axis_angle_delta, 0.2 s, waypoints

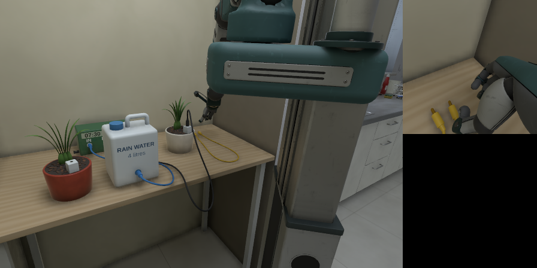R 269 -633 76, 44 -7 -89, -30 -95 -7, 22, tips 17 21 107, 17 73 108, 6 44 74. Base. Camera 86 575 466, 14 -92 -35, -98 -17 4

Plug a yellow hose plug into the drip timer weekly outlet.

position: 1.4 -0.3 -2.8; rotation: -0.20 0.52 0.83 5.4; gripper: 2.2; thumb: 0.0 0.0 0.0; index: 0.0 0.0 0.0; middle: -0.1 0.0 0.0
base: 0.0 0.0 0.0
